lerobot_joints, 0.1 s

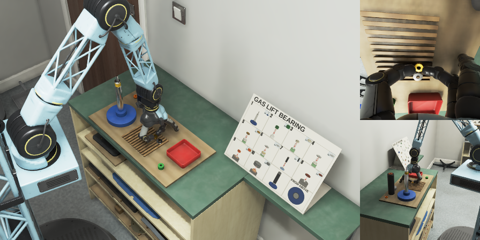R joints -7 37 5 129 -15 11 11, 559 101 829, 6 1 -100, 96 26 6, 14, tips 0 -22 159, 30 99 175, 0 15 160, -30 98 175. Torso joints 528. Camera 26 -1191 2269, 33 64 -69, 89 -45 0
{"j1.pos": -6.7, "j2.pos": 37.1, "j3.pos": 5.3, "j4.pos": 128.5, "j5.pos": -15.5, "j6.pos": 11.4, "j7.pos": 10.6, "grip.pos": 9, "thumb_x.pos": 0.0, "thumb_y.pos": -22.2, "thumb_z.pos": 158.6, "index_x.pos": 30.3, "index_y.pos": 99.2, "index_z.pos": 175.0, "middle_x.pos": 0.0, "middle_y.pos": 15.3, "middle_z.pos": 160.0, "ring_x.pos": -30.3, "ring_y.pos": 97.8, "ring_z.pos": 175.5, "t1.pos": 527.6}

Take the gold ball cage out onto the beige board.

{"j1.pos": -6.8, "j2.pos": 37.2, "j3.pos": 5.2, "j4.pos": 128.5, "j5.pos": -15.5, "j6.pos": 11.3, "j7.pos": 10.7, "grip.pos": 0, "thumb_x.pos": 0.0, "thumb_y.pos": -21.2, "thumb_z.pos": 158.6, "index_x.pos": 30.3, "index_y.pos": 99.1, "index_z.pos": 175.1, "middle_x.pos": 0.0, "middle_y.pos": 14.3, "middle_z.pos": 160.0, "ring_x.pos": -30.3, "ring_y.pos": 97.5, "ring_z.pos": 175.6, "t1.pos": 527.6}
